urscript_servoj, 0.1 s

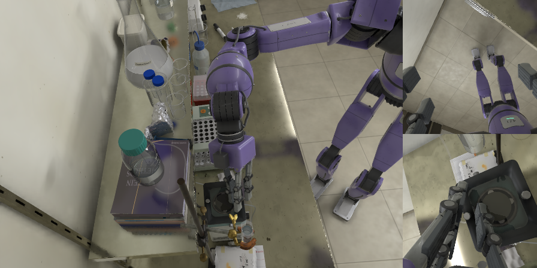R joints 87 67 -42 87 -91 72 -153, 732 -173 1071, 38 41 -83, 23 -91 -34, 20. L joints 155 72 -90 101 129 -102 64, 476 110 1302, 0 0 -100, 0 -100 0, 128. Torso joints 436. Camera 961 14 1787, -36 -45 -82, -67 74 -11
servoj([1.5223, 1.1765, -0.7257, 1.5166, -1.5904, 1.2510, -2.6638]) # right
rq_move(215) # right
servoj([2.7049, 1.2532, -1.5752, 1.7588, 2.2431, -1.7853, 1.1094]) # left
rq_move(0) # left
set_torso([0.436])

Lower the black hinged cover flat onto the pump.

servoj([1.5224, 1.1751, -0.7271, 1.5149, -1.5899, 1.2523, -2.6635]) # right
rq_move(255) # right
servoj([2.7049, 1.2532, -1.5752, 1.7579, 2.2430, -1.7857, 1.1086]) # left
